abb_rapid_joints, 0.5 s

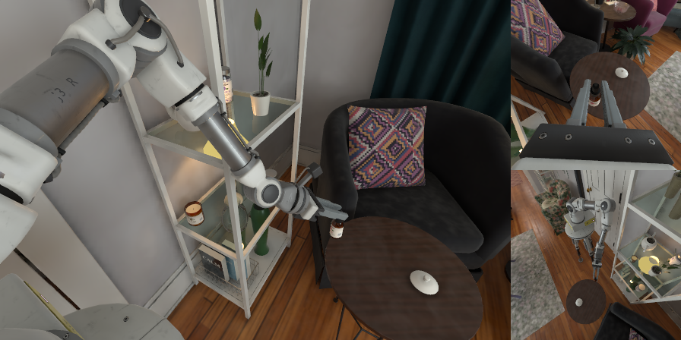R joints -26 70 -33 110 -141 31 25, 584 -157 832, 61 -57 -55, -68 -73 1, 20. Torso joints 342. Camera 113 -212 1304, 67 43 -61, 52 -85 -4
MoveAbsJ [-26.1,69.8,-33.0,109.8,-141.5,31.0,25.2], vmax, fine, tool0;
g_MoveTo 19.6;
Set_torso [342.1];

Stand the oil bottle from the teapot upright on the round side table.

MoveAbsJ [-13.5,81.3,-33.6,90.4,-141.3,24.5,24.0], vmax, fine, tool0;
g_MoveTo 0.0;
